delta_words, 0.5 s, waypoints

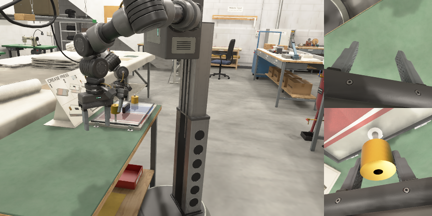R -251 452 1319, -15 94 -31, 90 0 -43, 51. L -223 346 836, 0 100 0, -78 0 -62, 69. Base. Camera 553, 1 31 95, 100 -3 0

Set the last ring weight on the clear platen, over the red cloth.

R down 50 tipaway 0 close 10 L right 1 B500500500
